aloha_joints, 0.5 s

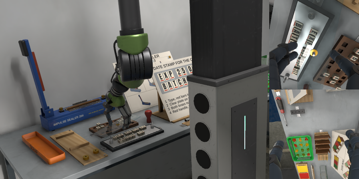R joints 42 64 22 -28 -115 -47, 528 -683 362, 0 0 -100, 100 0 0, 126, tips 0 -75 146, 12 74 147, -12 74 147. L joints -27 -13 90 -36 -53 -117, 399 120 69, 1 1 -100, 94 34 1, 67, tips 0 42 145, 12 -42 146, -12 -42 147. Torso joints 841. Base. Camera -760 778 605, 80 -53 -28, -57 -82 -9
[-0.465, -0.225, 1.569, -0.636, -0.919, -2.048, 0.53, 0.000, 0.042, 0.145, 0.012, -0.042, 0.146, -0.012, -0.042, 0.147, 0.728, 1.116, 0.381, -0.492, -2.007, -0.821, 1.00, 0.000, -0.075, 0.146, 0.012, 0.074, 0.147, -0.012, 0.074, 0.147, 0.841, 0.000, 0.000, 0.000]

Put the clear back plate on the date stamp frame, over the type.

[-0.618, -0.268, 1.562, -0.562, -0.773, -2.218, 0.41, 0.000, 0.027, 0.143, 0.012, -0.030, 0.145, -0.012, -0.031, 0.146, 0.728, 1.117, 0.379, -0.491, -2.006, -0.820, 1.00, 0.000, -0.075, 0.146, 0.012, 0.074, 0.147, -0.012, 0.074, 0.147, 0.841, 0.000, 0.000, 0.000]
